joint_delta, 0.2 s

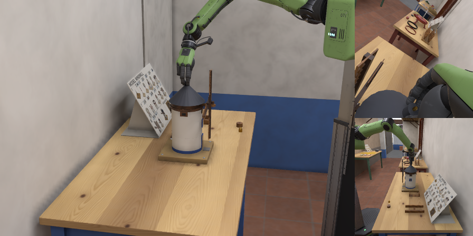R joints -48 115 83 32 82, 477 -458 1125, 3 -1 -100, 75 66 1, 15, tips 15 30 124, 24 61 125, 6 60 125, -10 43 56. Torso joints 889. Base. Camera 1477 1161 1643, -48 -81 -34, -86 51 0

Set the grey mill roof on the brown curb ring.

R500499502498499504t500497500i500503500m500503500r500499501 B500500500
